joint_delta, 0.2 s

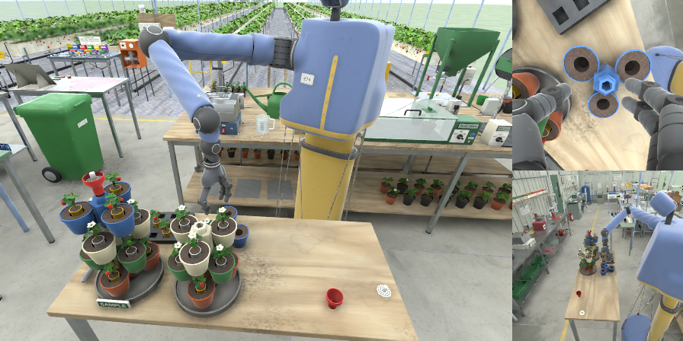R joints 101 35 -122 114 -63 -2 -14, 670 -173 193, 1 0 -100, -100 0 -1, 76, tips 0 -50 177, 15 48 178, -15 48 178. Torso joints 931. Base. Camera 1279 432 895, -70 -47 -54, -56 83 1

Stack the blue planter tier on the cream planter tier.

R468485495504516467516501t500500500i500501500m500500500 B500500500
